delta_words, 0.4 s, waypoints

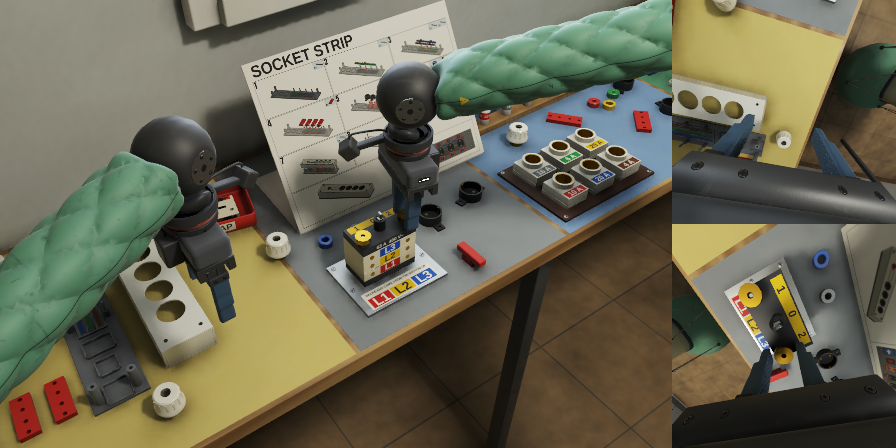R 75 641 730, 0 100 0, -33 0 94, 33. L -192 590 539, 0 100 0, 55 0 -83, 80. Camera 747, -3 67 74, 100 5 0

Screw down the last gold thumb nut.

R right 0 ccw 17 L right 0
